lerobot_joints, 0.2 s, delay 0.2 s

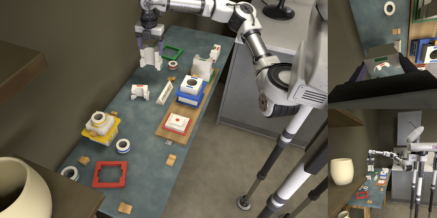R joints 59 108 -83 83 -72 99 110, 778 -144 191, 0 0 -100, -99 -11 0, 82. Torso joints 671. Base. Camera 356 678 830, 27 -61 -74, -92 -40 0
{"j1.pos": 58.9, "j2.pos": 108.4, "j3.pos": -83.1, "j4.pos": 83.0, "j5.pos": -72.3, "j6.pos": 98.6, "j7.pos": 110.1, "grip.pos": 74, "t1.pos": 671.4, "forward.pos": 0.0, "left.pos": 0.0, "turn_left.pos": 0.0}

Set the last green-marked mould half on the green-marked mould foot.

{"j1.pos": 73.3, "j2.pos": 112.7, "j3.pos": -76.2, "j4.pos": 88.8, "j5.pos": -66.7, "j6.pos": 104.4, "j7.pos": 107.2, "grip.pos": 65, "t1.pos": 671.4, "forward.pos": -0.1, "left.pos": 0.0, "turn_left.pos": 0.0}
